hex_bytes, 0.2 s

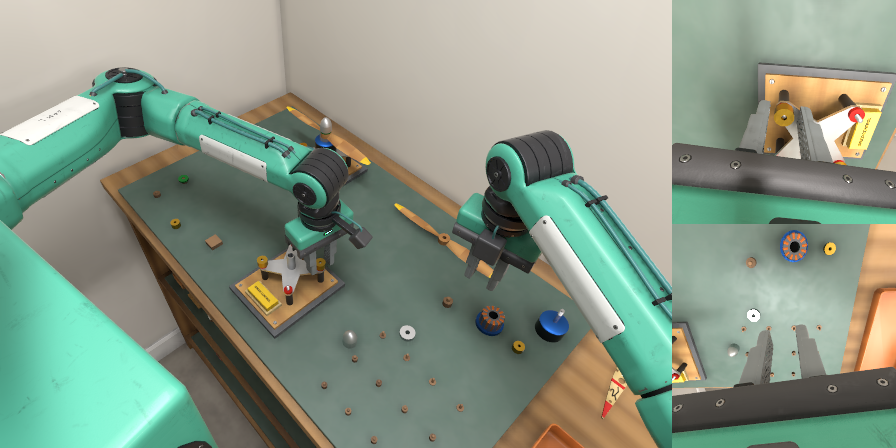R 223 553 401, 0 100 -1, 78 0 -63, 25. L -19 682 521, 0 100 0, -81 0 -59, 29. Base. Camera 769, 1 74 67, 100 -1 0

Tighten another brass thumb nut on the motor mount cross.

800800800800800800C6A7FC805805800800800FFF800800800
